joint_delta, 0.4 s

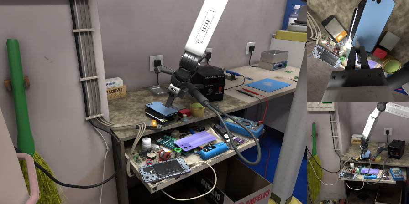R joints 16 70 86 112 -19 106, 596 -200 765, 18 -36 -92, -85 -52 4, 11. Camera 1062 466 1117, -47 -79 -39, -86 51 -2

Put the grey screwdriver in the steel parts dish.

R606495489576493399489
